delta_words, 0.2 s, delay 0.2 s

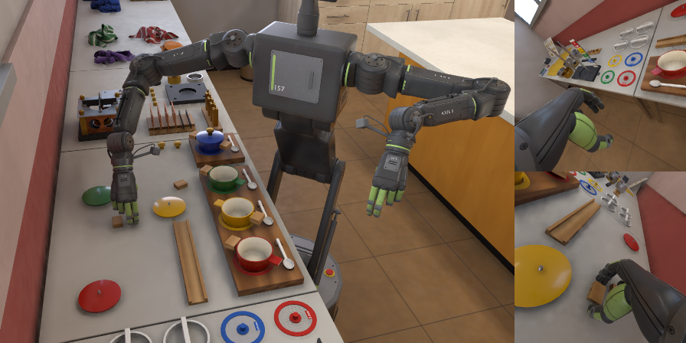R -346 921 1100, 0 100 0, 23 0 -97, 50, tips 15 15 124, 24 79 126, 7 79 125, -10 40 66, -22 39 59. L 334 705 913, 0 100 1, 40 -1 92, 53, tips 15 -13 124, 24 -81 126, 6 -80 125, -10 -40 66, -22 -39 59. Base. Camera 936, 2 56 83, 100 -4 0

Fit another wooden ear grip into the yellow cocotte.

R right 0 tipaway 0 close 28t501514499i500491500m500491499r500500499l501499499 L right 0t500500500i500499500m500500500l500500499
